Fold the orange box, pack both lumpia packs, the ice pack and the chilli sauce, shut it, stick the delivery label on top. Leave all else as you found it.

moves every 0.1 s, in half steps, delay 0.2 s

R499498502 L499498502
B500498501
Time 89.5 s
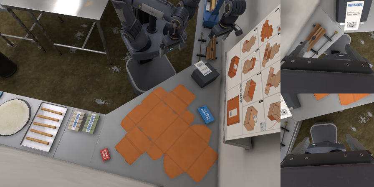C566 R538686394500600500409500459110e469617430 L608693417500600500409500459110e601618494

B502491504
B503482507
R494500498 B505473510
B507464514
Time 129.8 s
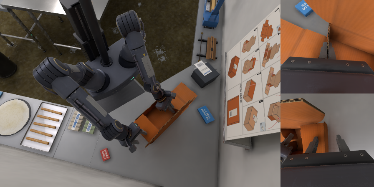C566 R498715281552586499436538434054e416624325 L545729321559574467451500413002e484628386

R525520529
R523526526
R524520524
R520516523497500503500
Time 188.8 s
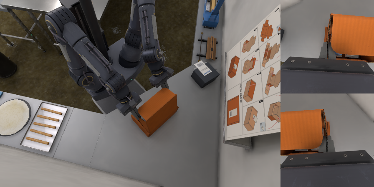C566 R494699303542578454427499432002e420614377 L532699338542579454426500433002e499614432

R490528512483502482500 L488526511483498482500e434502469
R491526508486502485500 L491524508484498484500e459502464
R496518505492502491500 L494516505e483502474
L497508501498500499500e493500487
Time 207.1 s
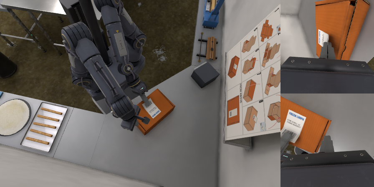C566 R491704296520598493467500406000e437617359 L506710325548567444457574551000e459620415

hold
L499498502
L499498502
hold
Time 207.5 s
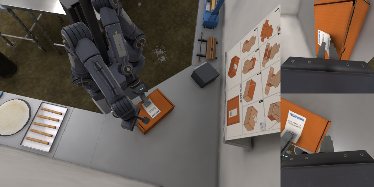C566 R491704296520598493467500406000e437617359 L506711325549567444457574551011e457621414

L499498502
hold
hold
hold
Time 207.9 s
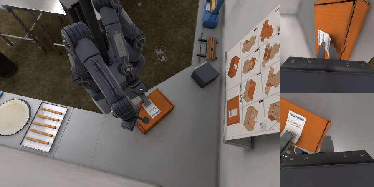C566 R491704296520598493467500406000e437617359 L506711325548567444457574551011e457621414

hold
hold
L501498504
hold
hold
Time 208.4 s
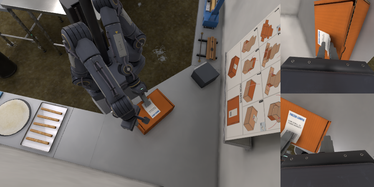C566 R491704296520598493467500406000e437617359 L506711325548567444457574551011e457621414

hold
hold
hold
R515500513499504502500 L489486513
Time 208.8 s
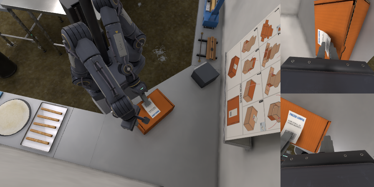C566 R491704296520598493467500406000e437617359 L506711326548567444457574551011e457621415

R536504526501508504500 L483472526499498502500
R563508545502512507500 L493464542495484511500
R583512557506516508500 L507468552491468522500
R591518564505518510500e580538538 L523474555488456532500
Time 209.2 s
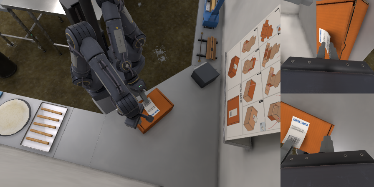C566 R496705300517598493463500407000e440618361 L504707329548567444454574550011e460619419

R584526560503518509500e578542537 L531480554485450535540
R553536540503510505500e552532521 L534484553485450535540
R520540517 L532484552485450535540
R503532503 L533484550487450536540
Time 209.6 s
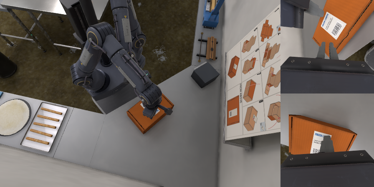C566 R515710312509599494451499413000e456626369 L509702341549574453426563522011e470615431

R497522501 L533484550487450536540
R498512499 L533484550485450535540
L533484548485450535540e579508554
L527486540489458530540e600516550
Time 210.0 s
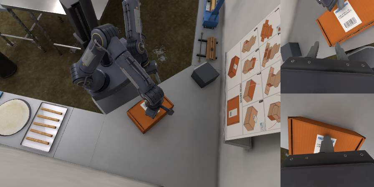C566 R516715313509599495451500413000e460628369 L516699352543582462410540485051e482613441

L521490534492466525540e631528543
L520490529493470521532e652546537
R494500505 L521488527492468520500e628552534
R488488511 L520488529491466522500e585548537
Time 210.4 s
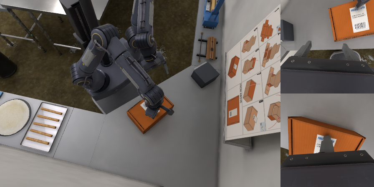C566 R516715313509599495451500413000e460629369 L522696360534588467412517455100e505617452

R478482524 L514488528492474518500e549534532
R466488535 L509490519495482511500e527520521
R471506531
R486520512 L499498502499498502500
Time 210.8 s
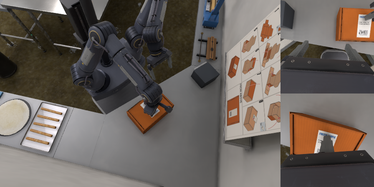C566 R513713317509599495451500413000e457627371 L527694366528590468422501437110e526628460

R496520501
hold
hold
hold
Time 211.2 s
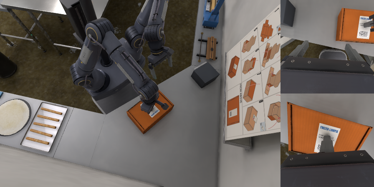C566 R511716320509599495451500413000e455625373 L527694367527591468424500435110e528629461

R494498505
R488486511
R478482523
R468488536
R474506530
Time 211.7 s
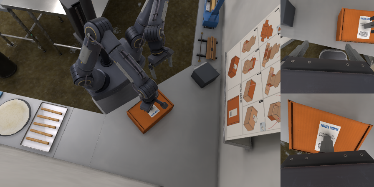C566 R509714321509599495451500413000e453624374 L527694367527591468424500435110e528629461

R488520513
R497520501e513508504
R498510499
hold
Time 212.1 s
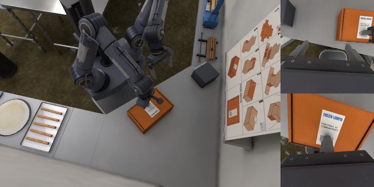C566 R505716326509599495451500413000e449622377 L527694367527591468424500435110e528629461

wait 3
L496500499
L494500498
hold
hold
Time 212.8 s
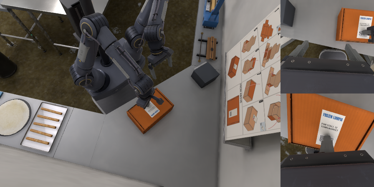C566 R505716326509599495451500413000e450623378 L527694367527591468424500435110e528629461

R496486499500500500540 L498498499
R490462497500502500540
R468432490497508497540
R439418481495514494540
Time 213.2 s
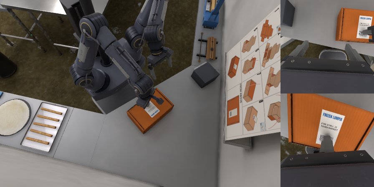C566 R505714326509599495451500413000e449623378 L527694366527591468424500435110e527629461

R411430470494520492540e411470510
R395448461494524492540e406476512
R385456460492526491540e403484514
R387460460492526493540e411492518
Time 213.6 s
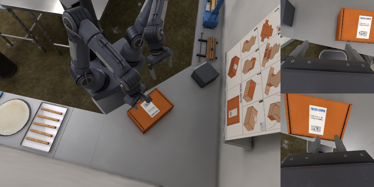C566 R491699321513599490441500419049e434617380 L527694366527591468424500435110e527628461

R399466466494522494539e432498523
R420472473495518494500e457502524
R441480480497514497500e474504521
R464488489496508499500
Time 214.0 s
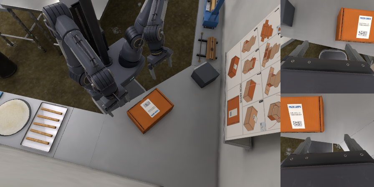C566 R469691313517597483428501431107e415615383 L526694366527591468424500435110e527628461

R481494494
hold
hold
hold
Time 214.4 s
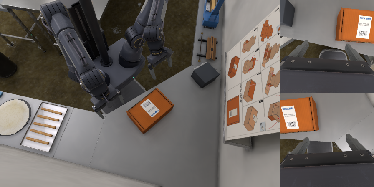C566 R462689311517596480424500434110e411615387 L527694366527591468424500435110e527629461

hold
hold
hold
hold
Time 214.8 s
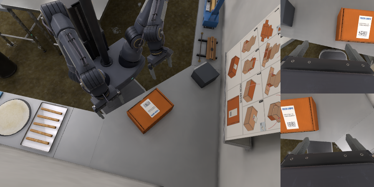C566 R462689310517597480424500434110e411615386 L527694366527591468424500435110e527629461

hold
hold
hold
hold
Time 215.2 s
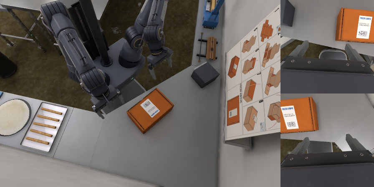C566 R462689310517597480424500435110e411615387 L527694366527591468424500435110e527629461

done
